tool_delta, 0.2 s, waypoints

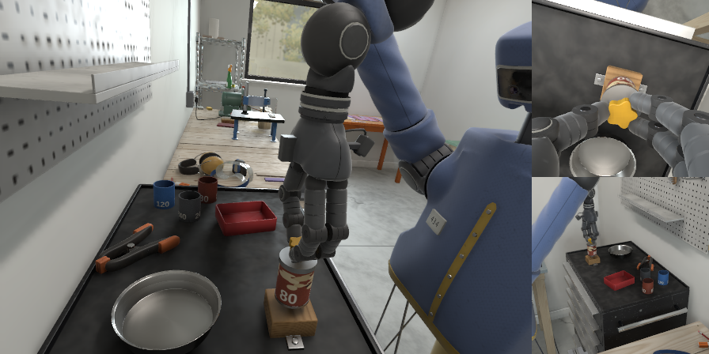R 76 237 377, 0 100 0, 32 0 -95, 20, tips 0 -23 176, 15 19 177, -15 20 177. Camera 385, 4 36 93, 99 -10 0

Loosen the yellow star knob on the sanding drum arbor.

R498501499500500452485t500517493i500488496m500488496
